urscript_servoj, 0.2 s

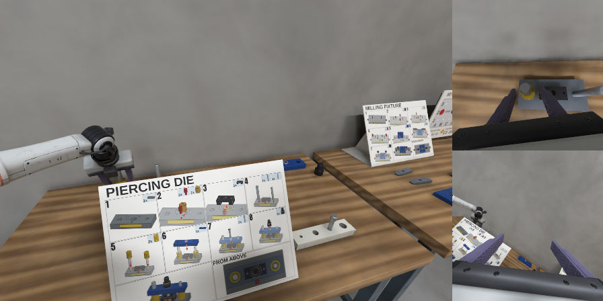R joints 66 47 3 139 -93 80 7, 371 -129 1395, 67 74 -7, 69 -59 42, 128. L joints 67 82 -72 82 -116 68 56, 485 664 951, 29 37 -88, 78 -62 0, 62. Torso joints 402. Base. Head 28 28. Camera 151 43 1399, 78 41 -47, 47 -88 0
servoj([1.1526, 0.8195, 0.0468, 2.4234, -1.6269, 1.3882, 0.1261]) # right
rq_move(0) # right
servoj([1.1654, 1.4281, -1.2541, 1.4248, -2.0236, 1.1831, 0.9844]) # left
rq_move(132) # left
set_torso([0.402])
set_base([0.000, 0.000, 0.0000])
set_head([0.4870, 0.4904])

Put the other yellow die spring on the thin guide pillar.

servoj([1.1679, 1.4284, -1.2520, 1.4243, -2.0223, 1.1861, 0.9817]) # left
set_base([0.000, 0.000, -0.0001])
